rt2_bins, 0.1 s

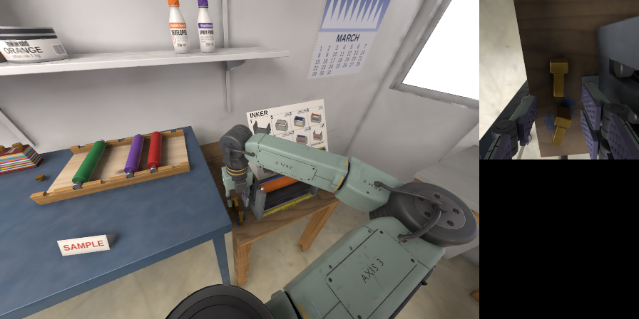R 571 -107 886, 0 0 -100, 3 -100 0, 43. Base. Head -15 39. Camera 238 -23 1355, 74 -21 -64, -27 -96 0

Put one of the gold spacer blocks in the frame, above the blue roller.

0 128 128 123 128 128 129 200 128 128 128 128 128
